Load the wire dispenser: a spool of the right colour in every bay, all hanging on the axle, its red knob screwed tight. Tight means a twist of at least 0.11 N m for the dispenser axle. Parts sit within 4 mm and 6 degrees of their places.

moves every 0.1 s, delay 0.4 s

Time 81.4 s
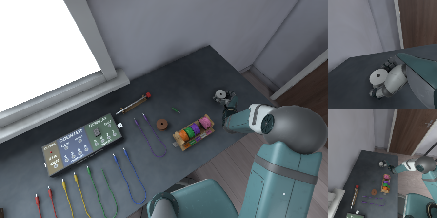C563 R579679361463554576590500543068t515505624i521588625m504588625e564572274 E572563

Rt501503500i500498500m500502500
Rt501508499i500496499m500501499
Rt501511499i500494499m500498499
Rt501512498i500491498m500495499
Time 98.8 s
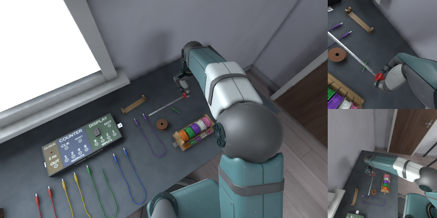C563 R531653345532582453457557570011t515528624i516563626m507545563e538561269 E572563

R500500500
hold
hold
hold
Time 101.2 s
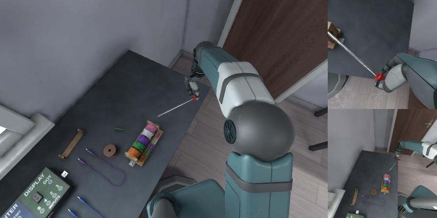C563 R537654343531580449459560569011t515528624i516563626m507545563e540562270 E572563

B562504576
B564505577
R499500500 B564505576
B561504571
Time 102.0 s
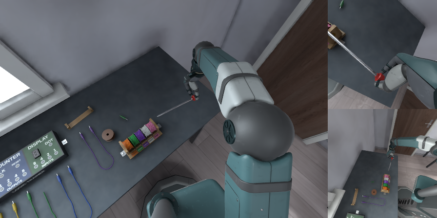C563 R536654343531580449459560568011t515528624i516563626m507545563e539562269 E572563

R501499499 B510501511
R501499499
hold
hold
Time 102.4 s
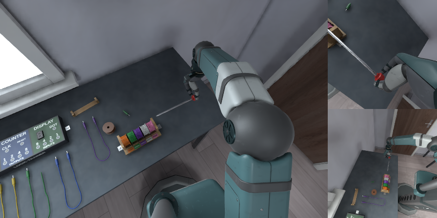C563 R536654343531580449459560568011t516528624i516563626m507545563e539562269 E572563

R500500500
hold
Rt503535485
hold
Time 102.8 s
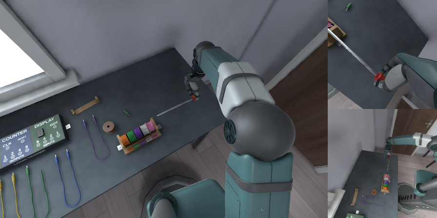C563 R537654343531580449459560569011t516528624i516563626m507545563e540562269 E572563

hold
R500503500 B500500500
R500510500501499500500
R500525500502499500500
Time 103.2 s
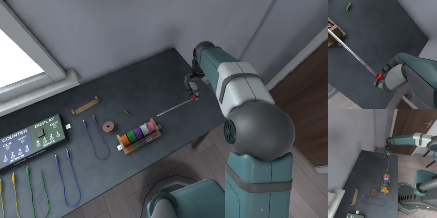C563 R536654343531580449459560568011t516528624i516563626m507545563e540562269 E572563

R500538500503499500500
R500539499
R500529499
R500515499
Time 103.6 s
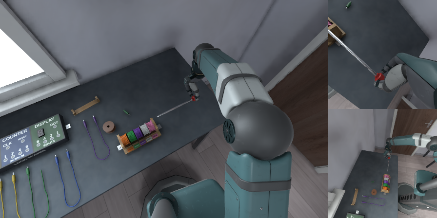C563 R536659343531581450458559569011t516528624i516563626m507545563e540563270 E572563

R500505500
hold
hold
R497498497502500500500
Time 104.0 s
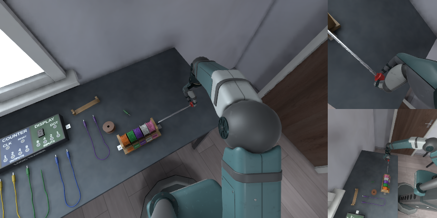C563 R537671343532582451458558570011t516528624i516563626m507545563e540567273 E572563

R493498495503500500500
R491498494
R493499496501500500500
R496500498
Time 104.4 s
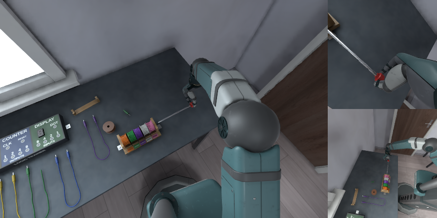C563 R536671343532582452458558570011t516528624i516563626m507545563e540567273 E572563

hold
hold
hold
R497498498502500500500
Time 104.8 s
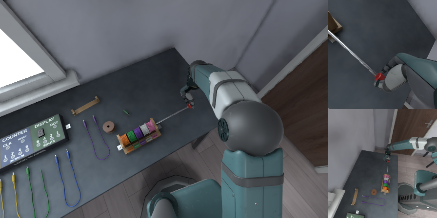C563 R533671341531583454457555572011t516528624i516563626m507545563e538564271 E572563

R494497495503500501500
R489497493
R485498491501500501500
R479499488501500501500
R475499485502500501500
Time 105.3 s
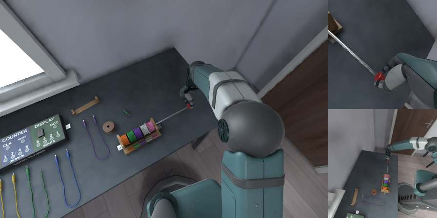C563 R532670340531584456457554573011t516528624i516563626m507545563e538563270 E572563

R473500484
R472499484501500501500
R472500483502500501500
R472499484502500502500
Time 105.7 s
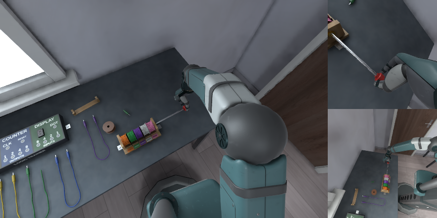C563 R526670336531585457457552574011t516528624i516563626m507545563e535560268 E572563

R472499484502500502500
R473499484503500502500
R475499485503500502500
R478499487503500502500
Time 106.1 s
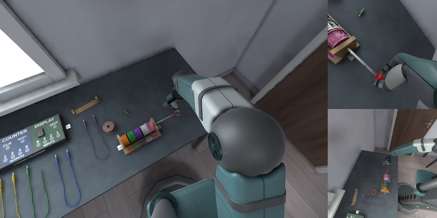C563 R513670329529587460456549575011t516528624i515563626m507545563e529555263 E572563

R484500490503500502500
R489500493
R495499497501500501500
hold
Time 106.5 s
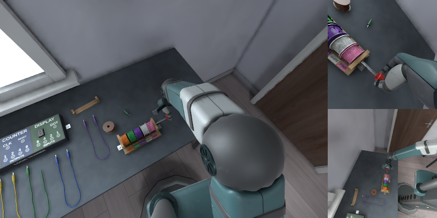C563 R503670324527589464455545577011t516528624i515563626m507545563e526552259 E572563

R499499499
hold
hold
Rt503534486
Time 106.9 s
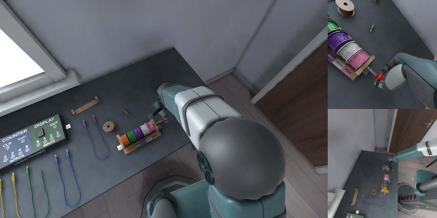C563 R501670322526590466455543578011t516528624i515563626m507545563e525551257 E572563

R497500499497500499500
R493501498491500498500
R490502497487500496500
R489503497485499495500
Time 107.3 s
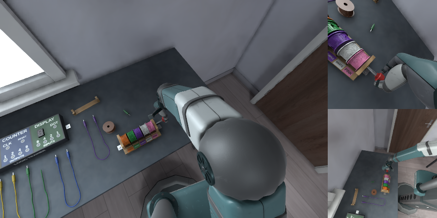C563 R501670322526590466455543578011t516528624i515563626m507545563e525551257 E572563

R490502496489499496500
R491501496
R492499495501500501500
R494498494505500502500
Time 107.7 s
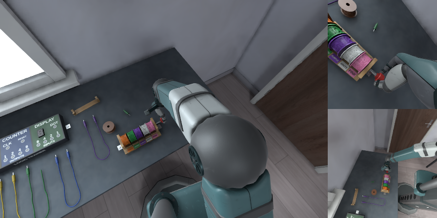C563 R498671320531582452457557570011t516528624i515563626m507545563e521557262 E572563

R495497495507500503500
R496497496507500503500
R497498497505501502500t501518495i503480494
R498498498t501500500i500499500
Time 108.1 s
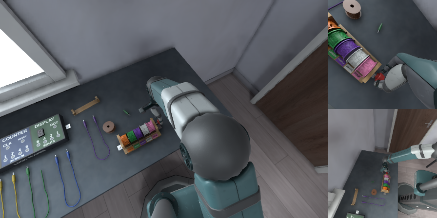C563 R494671318531582451457558569011t516528624i515563626m507545563e520557261 E572563

Rt501497500i500502500
Rt501495500i500503499
Rt501490500i501509499m500500502
Rt500492500i501510499m500497504
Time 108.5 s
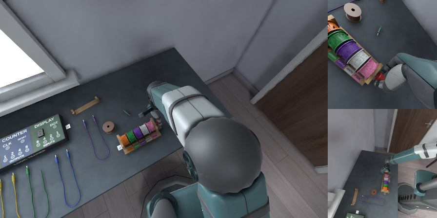C563 R493671318528586457456552574012t515528624i515565627m507545563e520554258 E572563

Rt500496500i501506499m500498507
Ri500501500m500499508
Rm500500506
Rm500501505
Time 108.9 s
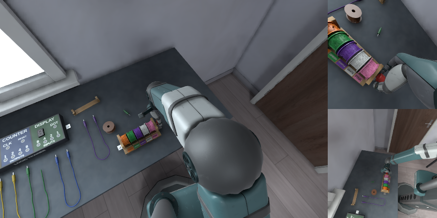C563 R493671318528586457456552573024t516520624i515573626m507544564e520554258 E572563

hold
hold
R500499499505501502500
R501499498512502505500
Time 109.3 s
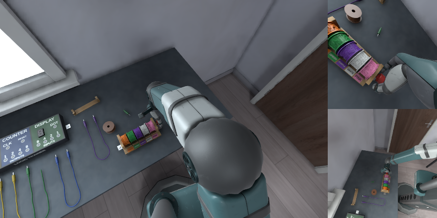C563 R493670318528586457456552573025t515519624i515574626m507543573e520554258 E572563

R503498496521502509500
R504499495527502511500
R504499495532502513500
R504500495534503515500
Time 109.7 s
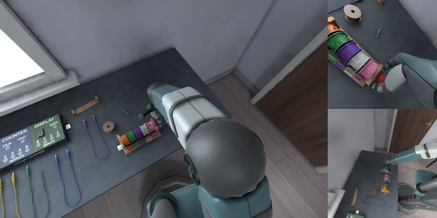C563 R493671318525589463455545578025t515519624i515574626m507544574e521551256 E572563

R504500495536503516500
R503501495536503517500
R503502495535503518500
R503503495534503518500
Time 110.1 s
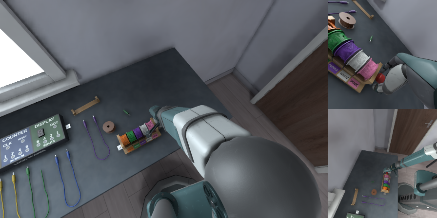C563 R494671317507600503454500589025t515519624i515574626m507544574e525544248 E572563

R503505496532502518500
R502505497530502516500
R502505498523501513500
R501504498516500509500t500506500i500494500
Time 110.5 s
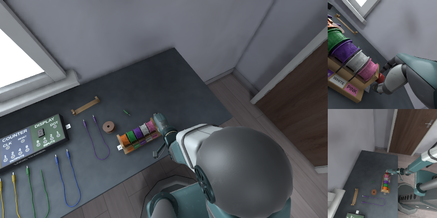C563 R494670317484585550464448578025t516519624i515574626m507544574e521553258 E572563

R500502499509500505500t500512500i500488500
Rt500506500i500494500
R500501501t500507499i501493498m500500499
Rt501514496i502487495m500500497
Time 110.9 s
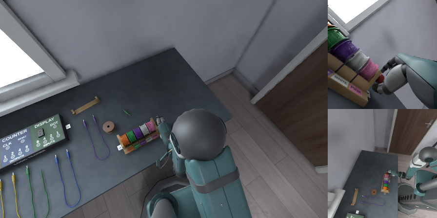C563 R495671316471561574478421557023t516520624i515573626m507544574e516573272 E572563

Rt502522492i503479492
R500500500499500499500t502522492i503479492m500500497
R499499500495500497500t502522493i503479493m500500497
R499498501490500494500m500500497
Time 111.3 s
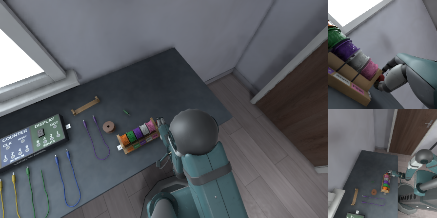C563 R495671317470558576479418554012t516527624i516565625m507544573e516576273 E572563

R498496503480499489500m500500497
R497496505471499484500m500500497
R496496505465498481500
R496497506464497481500m500500497
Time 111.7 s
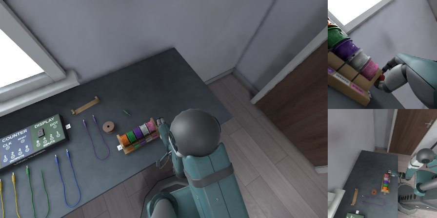C563 R494671317473564572476423559011t515528624i516565625m507544569e516571270 E572563

R497498507463497481500
R497498507462497482500m500500497
R496500507460497482500
R496501507458497482500
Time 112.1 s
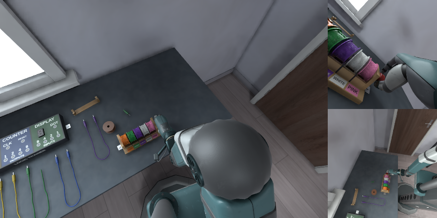C563 R494671318491593536460463584011t515528624i516564625m507544566e523548253 E572563

R496502507457498482500
R496503507456499483500
R497504506457500483500
R497505505459500484500
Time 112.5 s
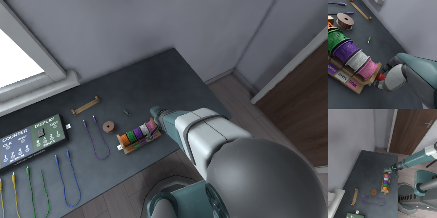C563 R494671318516597482454524586011t516528624i516564625m507544563e524546251 E572563

R497506504463501485500
R498505503470501488500
R499503502480501492500
R500502501489500495500t500513496i502486496m500501500
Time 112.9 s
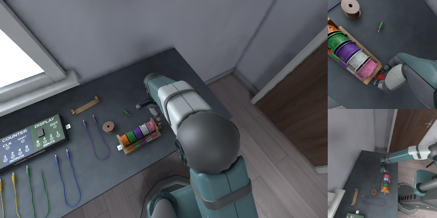C563 R494671318536564432466577554011t517529624i516565625m507544563e516569269 E572563

R500501500495500498500t500502499i500497499m500501500
R500500500500500500500t500498500i500501500m500499500
R500499500506500503500t500496500i500503500m500499500
R501498499513499506500t500493500i501506500m500499502
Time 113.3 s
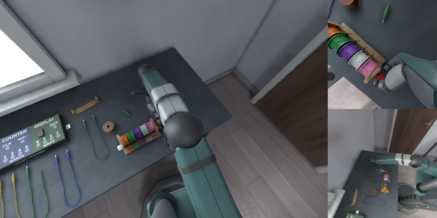C563 R493671318542535416478594528011t517529624i515566625m507544563e512594278 E572563

R502496498523499510500t499493500i500506500m500500506
R502495496533499513500t499496500i500504500
R502493495540499516500m500500506
R502494493543499517500m499500506
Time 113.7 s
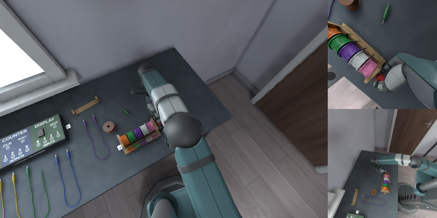C563 R493671318541539418477592532015t517526624i515568625m507544563e512593278 E572563

R503496493544500517500
R503498492543502517500
R504499492542503518500
R503500492540503518500
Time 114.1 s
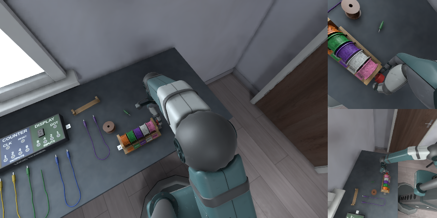C563 R493671318528583453459555572022t516521624i515573625m507543571e520556260 E572563

R503502493539503518500i500499500
R503503493537503518500
R503505494536503518500
R503505495535502519500t499510501i500489500
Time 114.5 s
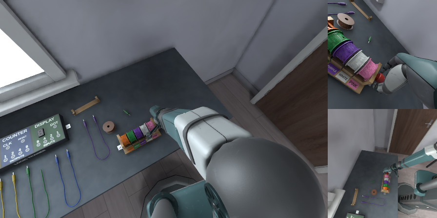C563 R494670318504600508455494589023t516521624i515574625m506543574e525544248 E572563

R502507495534502519500t500505500i501494499
R502506496527501515500t500503500i500495500
R501505498518500509500t500504499i500497499
R501503499509500505500t501513497i501488497m500500498
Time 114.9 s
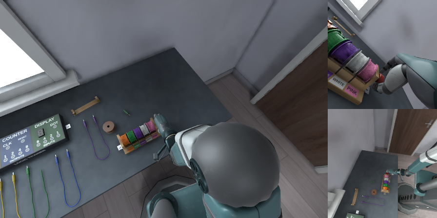C563 R494670317481581556467441574020t516523624i515571626m506543574e520556261 E572563

Rt502522494i503480493m500500497
R500502501501500501500t502524492i503478492
Ri503478492m501500497
Rm501500497
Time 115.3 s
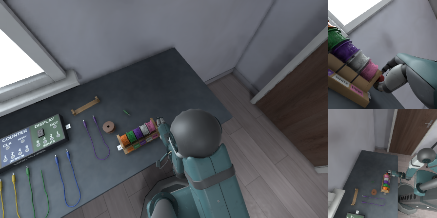C563 R494671316470559575478419555013t515526624i516565625m506543573e516574272 E572563

Rm500500497
Rt503522493m500500497
hold
R500500501497500498500m500500497
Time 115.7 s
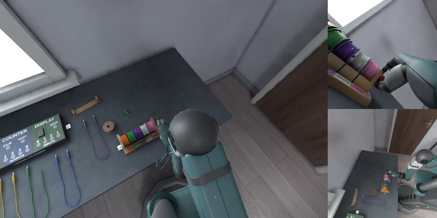C563 R494671316470558576479418554011t515528624i516564625m507543569e515575273 E572563

R499499502493500496500
R498498503484500491500m500500497
R498497505474499485500
R497497506466498481500
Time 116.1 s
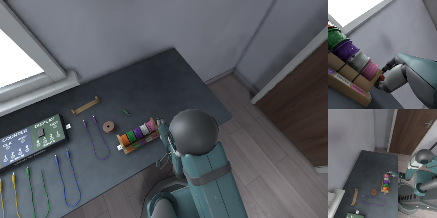C563 R494671316470559575479419555011t515528624i516564625m507544566e516575272 E572563

R497498507463498481500m500501499
R497498507463497481500
R497499507462497481500
R497500507461497482500
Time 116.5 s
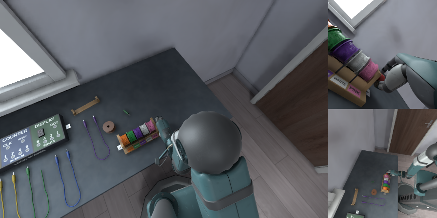C563 R494671317483584552465445576011t515528624i516563625m507544563e520554260 E572563

R497501508459497482500
R498503508457497482500
R498504507455498482500
R498504506455500483500
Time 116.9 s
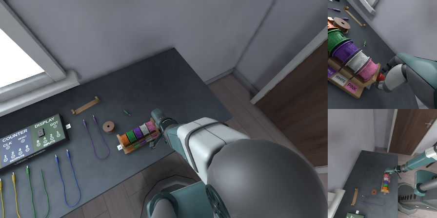C563 R494670318506600503454500589011t516527624i516563625m507544563e525544248 E572563

R498505505457500483500
R499505504461501485500
R500505503466501486500
R500504501476501490500
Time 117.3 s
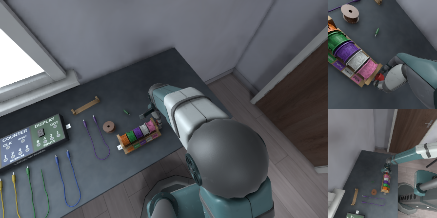C563 R494671318531579447460561568012t517527624i516563625m507544563e519559263 E572563

R501502500486501494500t499518495i503482494
R501500499493501497500t499507498i501493498
R501499500497500499500t500499500i500501500
R501499499503499502500t500497500i500502500
